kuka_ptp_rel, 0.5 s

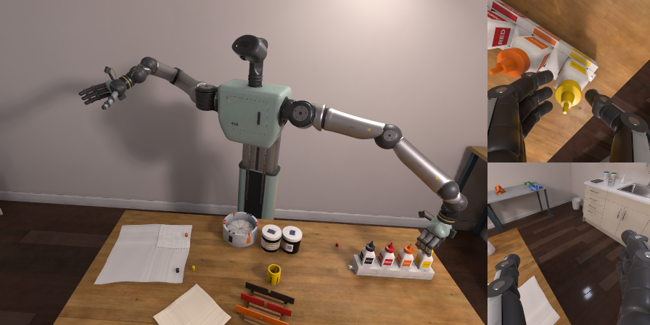R joints 87 125 -57 134 -47 -9 -155, 436 -556 609, 92 -22 -34, -22 -97 3, 126, tips 0 -75 145, 23 74 147, 0 74 147, -23 74 147. L joints 25 91 -88 40 -36 49 20, 144 857 142, 8 -7 -99, -73 68 -10, 42, tips 0 31 145, 23 -28 147, 0 -29 146, -23 -29 146. Torso joints 830. Base. Camera 1278 461 1007, -81 -33 -49, -40 92 5

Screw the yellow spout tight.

R: PTP_REL {A1 0.05, A2 0.07, A3 -0.05, A4 0.05, A5 0.03, A6 0.01, A7 -0.02}
L: PTP_REL {A1 21.30, A2 6.91, A3 -15.51, A4 13.29, A5 0.98, A6 -14.40, A7 57.26}
L: GRIP(42.5)
